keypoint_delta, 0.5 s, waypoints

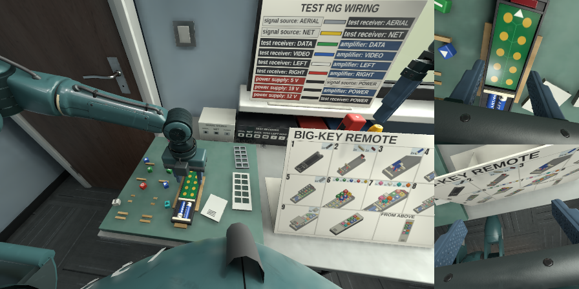R 346 150 228, -1 100 1, 99 1 -12, 110. L -86 419 287, 0 100 0, 99 0 -12, 56. Base. Camera 496, 0 68 73, 100 0 0

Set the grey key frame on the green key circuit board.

L522486516504500501495499500 B500500500
